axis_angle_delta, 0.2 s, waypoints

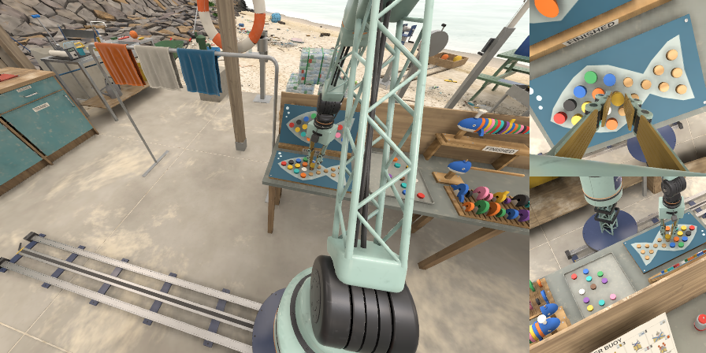R 599 -425 71, -1 -1 -100, -95 -32 1, 30. Base. Camera 51 174 772, 60 -32 -73, -46 -89 0

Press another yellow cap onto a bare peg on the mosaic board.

position: 0.2 0.2 -0.5; rotation: 0.83 -0.55 -0.04 0.9; gripper: 0.0
base: 0.0 0.0 0.0
